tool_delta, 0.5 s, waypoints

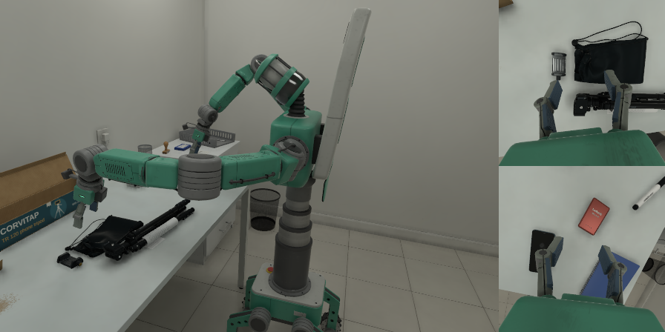R -254 480 1579, -33 94 7, 19 0 98, 60. L -477 495 918, -29 93 23, 15 -20 97, 70. Base. Camera 638, 2 32 95, 100 -5 0

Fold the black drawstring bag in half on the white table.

R500500500 L497506483508502500501 B500500500
